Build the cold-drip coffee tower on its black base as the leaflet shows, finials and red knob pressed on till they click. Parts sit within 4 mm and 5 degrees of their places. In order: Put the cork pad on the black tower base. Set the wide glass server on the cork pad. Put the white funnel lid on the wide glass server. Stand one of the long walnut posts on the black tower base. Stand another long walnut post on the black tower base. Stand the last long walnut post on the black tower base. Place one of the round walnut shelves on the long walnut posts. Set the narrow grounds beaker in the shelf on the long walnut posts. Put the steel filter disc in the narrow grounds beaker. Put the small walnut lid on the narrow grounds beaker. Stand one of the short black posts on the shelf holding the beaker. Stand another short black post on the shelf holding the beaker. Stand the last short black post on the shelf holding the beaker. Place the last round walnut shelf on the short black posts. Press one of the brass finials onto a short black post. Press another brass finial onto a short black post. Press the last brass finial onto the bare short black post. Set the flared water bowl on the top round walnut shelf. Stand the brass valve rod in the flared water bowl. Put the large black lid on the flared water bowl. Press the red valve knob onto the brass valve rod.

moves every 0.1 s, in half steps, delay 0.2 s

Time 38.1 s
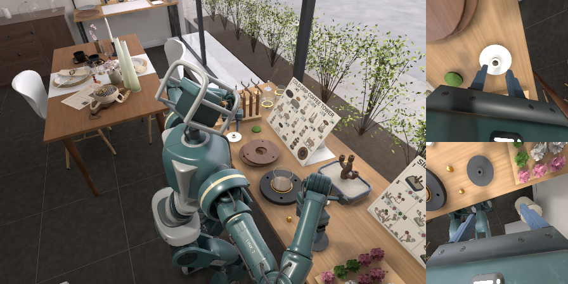C541 R564711380500600500528500404097e528682319 L511747560500600500403500524040e436683573

hold
L502508499
L503516498
L503530498
L503540498
L503542498
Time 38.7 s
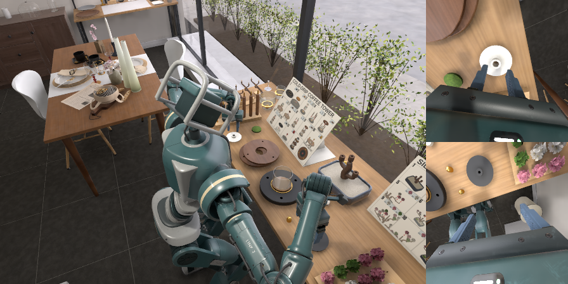C541 R564711380500600500528500404097e528682320 L511748559500600500403500524040e437684573

L503536501
L502526499
L500514500
L500504500
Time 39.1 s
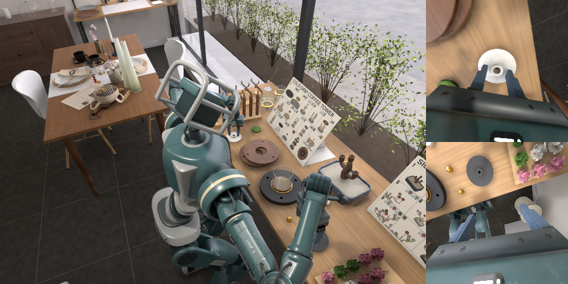C541 R564711381500600500528500404097e528682320 L512757559500600500403500524040e439685573

hold
L500500500
hold
L500500500500500500477
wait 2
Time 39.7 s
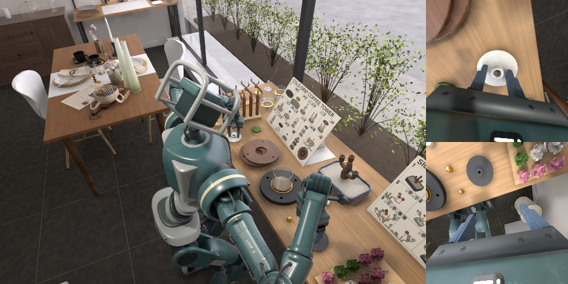C541 R564711381500600500528500404097e528682320 L512759559500600500403500524040e439685573

hold
hold
hold
hold
L500500500500500500490
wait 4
L500494500
L501486497
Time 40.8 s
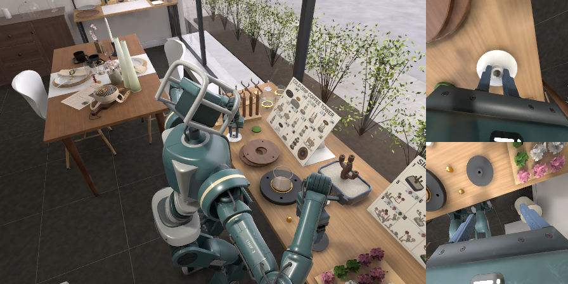C541 R564711381500600500528500404097e528682320 L512759559500600500403500524024e439685573

L504470491
L507460480
L517458458
Re500502500 L528460436e543488507
